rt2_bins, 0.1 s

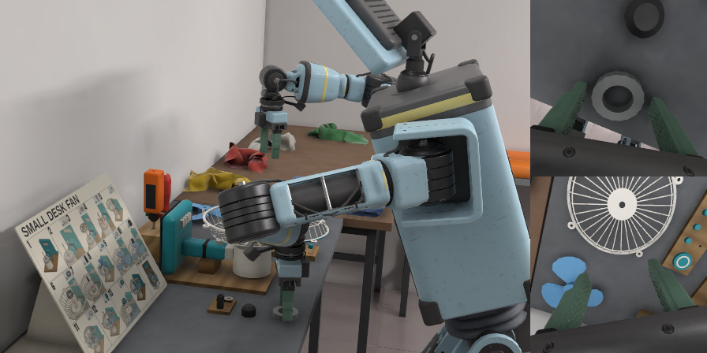R 470 -469 231, 0 0 -100, -59 80 0, 64. L 313 100 19, 0 0 -100, 25 -97 0, 70. Base. Camera 86 1653 734, 18 -95 -26, -98 -19 5

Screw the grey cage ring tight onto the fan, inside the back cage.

0 128 128 128 128 128 128 107 128 128 128 128 128 128 154 128 128 128
